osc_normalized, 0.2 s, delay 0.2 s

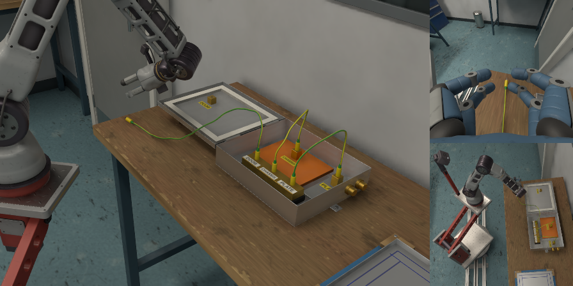R 599 -231 153, 42 73 -55, 87 -50 0, 30, tips 18 -23 130, 18 23 131, -18 20 146, -18 -20 147. Base. Camera -618 -659 758, 84 12 -54, 15 -99 2

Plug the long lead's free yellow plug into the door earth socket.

[0.041, 0.054, -0.197, 0.047, -0.032, -0.059, 0.52, 0.000, 0.000, 0.000, 0.000, 0.000, 0.000, 0.000, 0.000, 0.000, 0.000, 0.000, 0.000, 0.000, 0.000, 0.000]
